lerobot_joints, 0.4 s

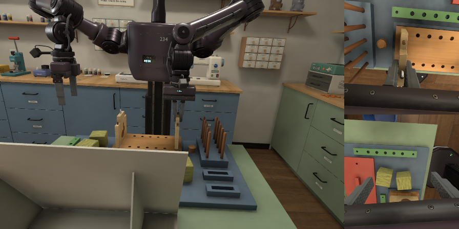R joints 134 51 -129 109 -79 24 43, 460 -276 215, 0 0 -100, -99 -14 0, 110. L joints 124 27 -125 112 -62 21 -9, 441 109 150, 0 0 -100, 0 -100 0, 12. Torso joints 724. Base. Camera 1146 89 409, -94 0 -33, -2 100 5
{"right_j1.pos": 134.3, "right_j2.pos": 50.8, "right_j3.pos": -129.3, "right_j4.pos": 108.9, "right_j5.pos": -78.7, "right_j6.pos": 23.8, "right_j7.pos": 43.2, "right_grip.pos": 100, "left_j1.pos": 123.8, "left_j2.pos": 26.6, "left_j3.pos": -125.0, "left_j4.pos": 111.8, "left_j5.pos": -61.9, "left_j6.pos": 21.0, "left_j7.pos": -8.9, "left_grip.pos": 11, "t1.pos": 723.8, "forward.pos": 0.0, "left.pos": 0.0, "turn_left.pos": 0.0}

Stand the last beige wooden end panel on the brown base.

{"right_j1.pos": 134.3, "right_j2.pos": 50.8, "right_j3.pos": -129.3, "right_j4.pos": 108.8, "right_j5.pos": -78.7, "right_j6.pos": 23.8, "right_j7.pos": 43.2, "right_grip.pos": 100, "left_j1.pos": 122.7, "left_j2.pos": 26.3, "left_j3.pos": -125.4, "left_j4.pos": 111.6, "left_j5.pos": -61.5, "left_j6.pos": 19.8, "left_j7.pos": -8.8, "left_grip.pos": 0, "t1.pos": 723.7, "forward.pos": 0.0, "left.pos": 0.1, "turn_left.pos": 0.0}
